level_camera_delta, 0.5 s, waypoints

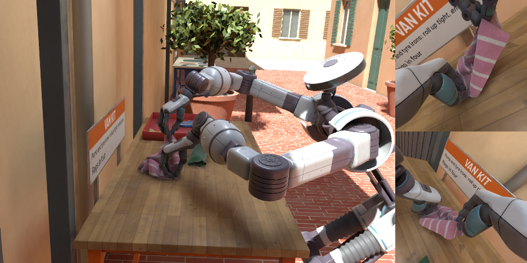R -98 453 1679, -7 100 -4, -86 -8 -50, 0, tips 22 52 150, 30 69 153, 6 70 152. L -76 589 1539, -5 100 0, 100 5 -1, 0, tips 22 -48 152, 30 -68 154, 6 -68 153. Base. Camera 1459, 1 26 97, 100 -4 0

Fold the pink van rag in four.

R500500500500500500501t501508497i500492497m500499500 L499493500500500500500t501488496i499510497m500504499 B500500500
